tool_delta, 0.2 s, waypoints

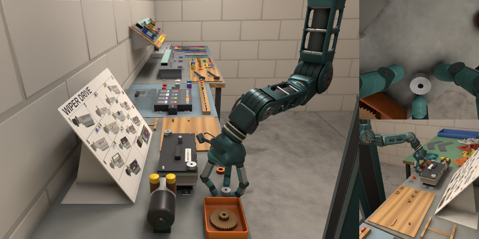R 114 463 608, 0 100 0, 97 0 23, 41, tips 0 -29 152, 25 14 153, -25 14 153. Base. Camera 1329, -1 39 92, 100 2 0

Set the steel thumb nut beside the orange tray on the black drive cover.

R500500500500500500483t500507500i492495500m509495500 B500500500
